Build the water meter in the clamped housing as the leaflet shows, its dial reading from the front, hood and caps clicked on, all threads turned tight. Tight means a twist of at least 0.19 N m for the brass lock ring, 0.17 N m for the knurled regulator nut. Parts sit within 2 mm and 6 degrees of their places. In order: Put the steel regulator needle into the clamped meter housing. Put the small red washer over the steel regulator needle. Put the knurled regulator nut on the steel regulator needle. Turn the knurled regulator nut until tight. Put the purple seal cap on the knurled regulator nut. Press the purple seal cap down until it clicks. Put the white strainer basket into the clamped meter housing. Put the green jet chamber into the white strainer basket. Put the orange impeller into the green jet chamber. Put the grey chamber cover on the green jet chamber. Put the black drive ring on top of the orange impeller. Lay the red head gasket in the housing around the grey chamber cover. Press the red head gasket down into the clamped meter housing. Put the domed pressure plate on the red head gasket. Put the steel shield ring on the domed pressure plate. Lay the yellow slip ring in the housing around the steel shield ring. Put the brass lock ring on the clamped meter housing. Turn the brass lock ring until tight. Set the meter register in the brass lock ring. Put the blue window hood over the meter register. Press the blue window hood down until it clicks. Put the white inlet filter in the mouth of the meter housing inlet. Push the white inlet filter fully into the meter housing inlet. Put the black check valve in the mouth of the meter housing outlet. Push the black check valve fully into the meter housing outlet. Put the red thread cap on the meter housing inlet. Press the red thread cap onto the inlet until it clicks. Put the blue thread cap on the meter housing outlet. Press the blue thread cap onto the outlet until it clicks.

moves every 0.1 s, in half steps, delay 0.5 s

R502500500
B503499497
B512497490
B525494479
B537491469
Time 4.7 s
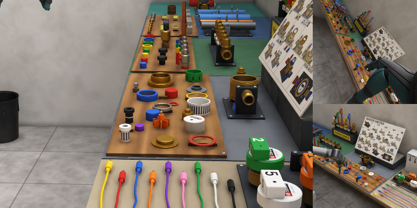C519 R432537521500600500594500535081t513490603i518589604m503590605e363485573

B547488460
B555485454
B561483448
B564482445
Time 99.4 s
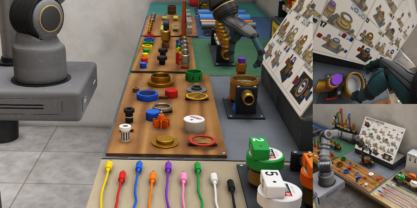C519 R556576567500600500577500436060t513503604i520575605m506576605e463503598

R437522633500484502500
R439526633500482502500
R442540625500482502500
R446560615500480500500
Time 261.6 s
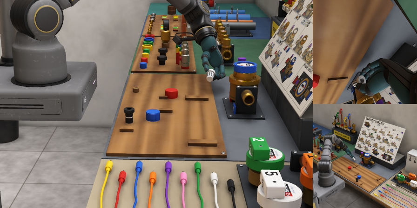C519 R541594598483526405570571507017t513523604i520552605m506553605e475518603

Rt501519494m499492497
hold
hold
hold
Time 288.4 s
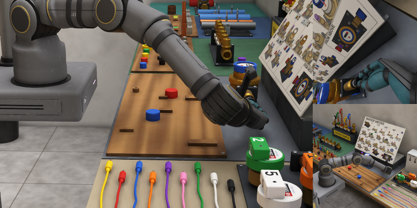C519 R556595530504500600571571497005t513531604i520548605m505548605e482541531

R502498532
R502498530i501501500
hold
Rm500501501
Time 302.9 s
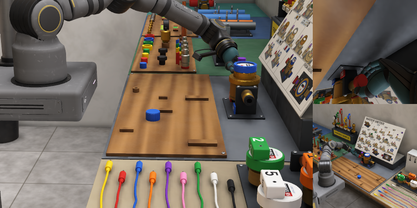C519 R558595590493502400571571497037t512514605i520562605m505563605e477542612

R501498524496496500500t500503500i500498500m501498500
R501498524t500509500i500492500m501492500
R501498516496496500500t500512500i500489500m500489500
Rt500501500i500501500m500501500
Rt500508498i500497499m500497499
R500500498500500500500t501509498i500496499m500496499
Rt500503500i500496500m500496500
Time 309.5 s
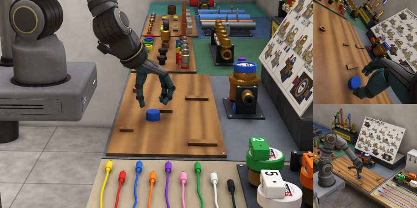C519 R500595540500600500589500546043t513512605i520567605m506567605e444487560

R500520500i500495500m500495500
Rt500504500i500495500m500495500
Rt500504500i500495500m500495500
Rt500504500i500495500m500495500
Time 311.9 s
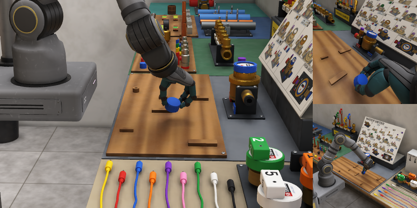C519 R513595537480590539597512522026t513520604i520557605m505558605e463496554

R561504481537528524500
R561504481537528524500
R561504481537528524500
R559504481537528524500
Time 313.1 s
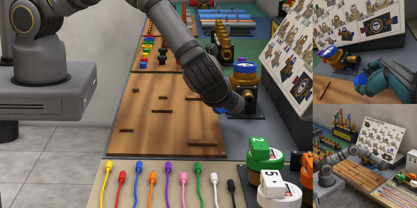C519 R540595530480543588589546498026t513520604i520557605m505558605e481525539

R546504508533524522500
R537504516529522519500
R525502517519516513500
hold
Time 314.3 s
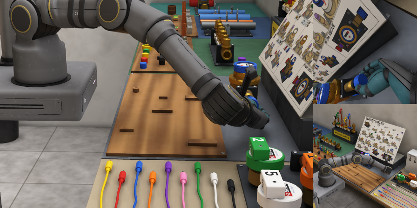C519 R556595531505500600571571497026t513520604i520557605m505558605e483542533

R498498502
hold
hold
R500500500
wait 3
R500498504
R499498510498502500500
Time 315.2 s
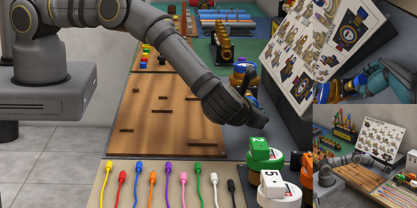C519 R556595531505500600571571497026t513520604i520557605m505558605e483541533

R501496514
R501498516
R501498516
R501500518
R501498516
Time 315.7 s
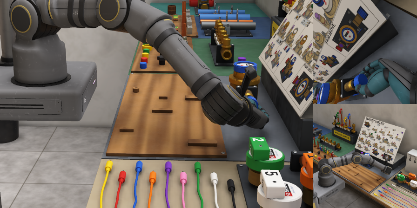C519 R556595531505500600571571497026t513520604i520557605m505558605e483542533

R501498516
R501498516t502517496
R499500514t501508499i499495499m500495499
R499500510t500501500i500501500m500501500
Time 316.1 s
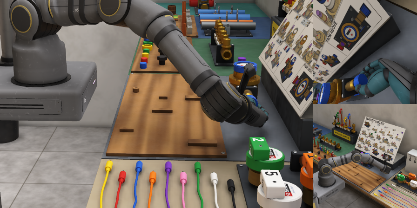C519 R556595533506501600571570495026t513520604i520557605m505558605e483539534

R500498506t500499500
Ri500502500m500502500
Rt500499500i500502500m500502500
Rt500497500i500503500m500503500
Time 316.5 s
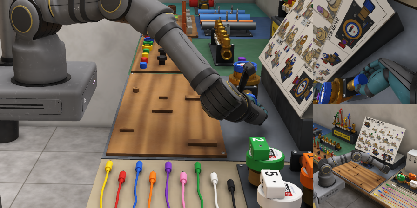C519 R556595535506501600571570495026t513519604i520557605m505558605e484537535

Rt500496500i500503500m500504500
Rt500498500i500504500
Rm500501500
Ri500501500
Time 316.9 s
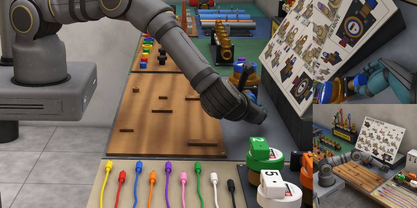C519 R556595537506501600571570495030t513517605i520559606m505560606e484536536

hold
hold
R501502486
R499504474502500500500t500503500i500496500m500496500
R499504474t500509500i500490500m500491500
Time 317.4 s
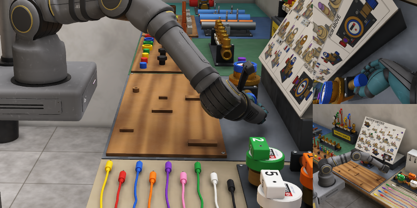C519 R556595537505501600571570495038t513514605i520564606m505564606e484536536

R499502482t500508500i500492500m500493500
Rt500507499i499496499m500497499
Rt500501500i500496500m500497500
Rt500503500i500496500m500495500
Rt500503500
Rt500502500m500499500
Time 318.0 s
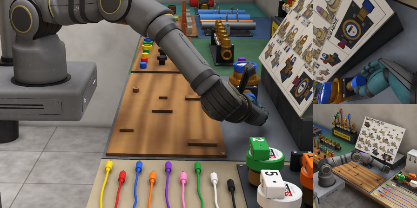C519 R556595534505500600571571496030t513517605i520560606m505560606e483538534

Rt500507498i499496498m500496498
Rt500501500i500499500m500499500
Rt500504499i500498499m500497499
Rt501509497i499496499m500495498
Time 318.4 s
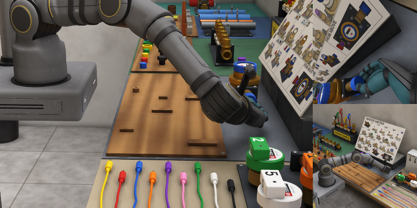C519 R556595533506500600571571496019t513523604i520554606m505555606e483539534

Rt500499501i500501501m500501501
R500500506i500503501m500503501
R501500512e507496512
R501500516
R501498520
R503498524
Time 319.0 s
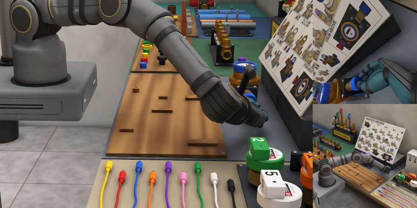C519 R556595533506500600571571496006t513531603i520549604m505549604e483539534

R502498530500498500500t499498500
hold
hold
Rt498497501
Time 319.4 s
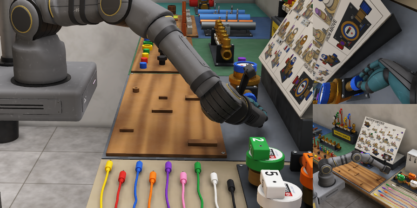C519 R556595534506500600571571496011t513528604i520551605m505551605e484539535

Rt499499500
Rt500506498i500497499m500497499
Rt501512496i499494498m500494498
Rt501517494i499492497m499493497
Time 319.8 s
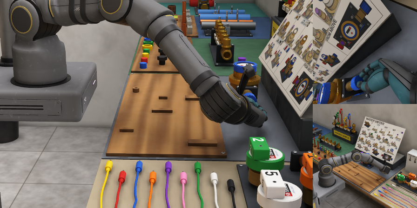C519 R556595534506500600571571496011t513528604i520551605m505551605e484538535

Rt501514495
R499496522t500506498i499494499m500498499
R496494498t499494502i500502501m501506501
R493492474500496500500t499476505i501516503m501520503
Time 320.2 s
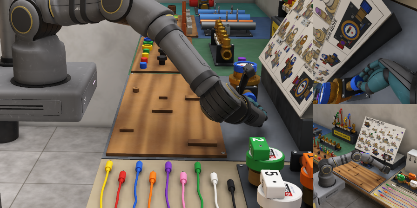C519 R556595534506500600571571496010t514528603i520552605m505550604e484538536

R486480453492498502500t499464505i501525502m500527503
R479464439482498501500t499469503i500525501m500523502
R469442448468500502500i500513499m500513500
R460422468458500502500
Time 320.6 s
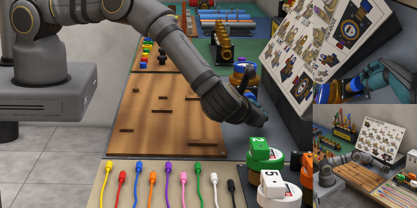C519 R557596534506501600571571495000t514541600i520549603m505546602e484538536

R453408484450500503500
R448404491448500503500
R452410494452498504500
R458422496458498502500
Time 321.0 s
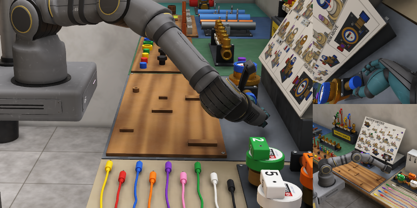C519 R554593528505505600570571493054t513507605i520574606m505573606e483539534

R470446498472498501500
hold
hold
hold
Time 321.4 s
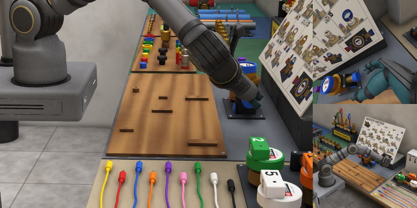C519 R548580525505530595569567475061t512503605i520576605m506576605e480521540

hold
hold
hold
hold
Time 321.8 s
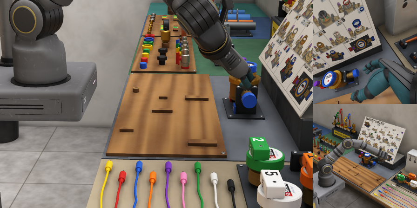C519 R543573524505545589569563465061t512503605i520576605m506576605e474509547

hold
hold
hold
hold
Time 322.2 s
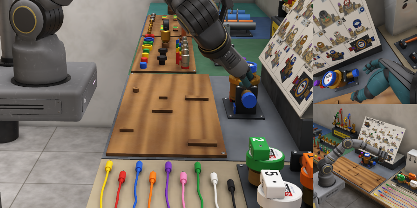C519 R543572524504545589569563465061t512503605i520576605m506576605e474508547

hold
hold
hold
hold
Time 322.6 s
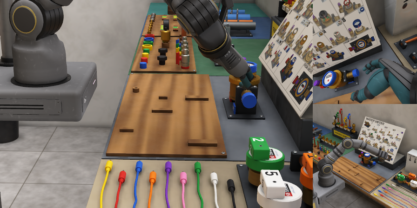C519 R543572524504545589569563465061t512503605i520576605m506576605e474508547

done
